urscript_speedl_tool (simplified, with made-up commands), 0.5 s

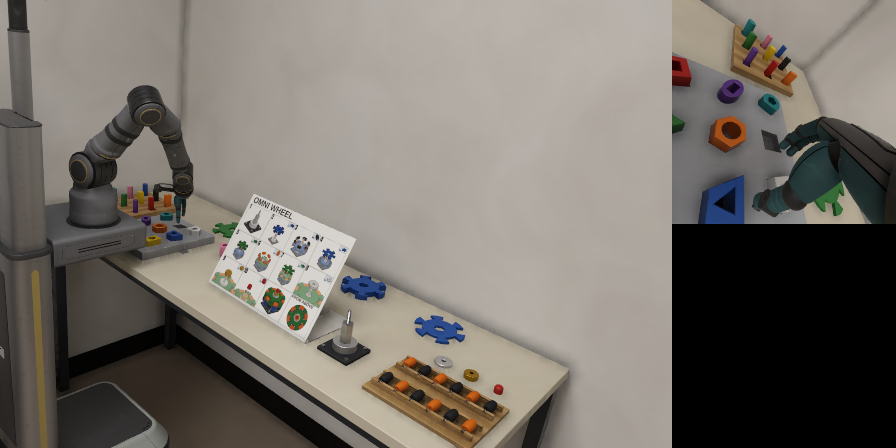R -452 701 1873, -1 100 -1, -14 0 99, 58, tips 13 4 105, 18 74 106, 3 74 105. Base. Camera 1597, 4 33 94, 99 -13 0

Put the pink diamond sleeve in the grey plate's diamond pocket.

speedl(in_tool([-0.131, -0.038, 0.000, -0.01, -0.01, 1.15]), a=5)
rq_move(72)
set_thumb([0.000, 0.000, 0.000])
set_index([0.000, 0.000, 0.000])
set_middle([0.000, 0.000, 0.000])
set_base([0.000, 0.000, 0.000])
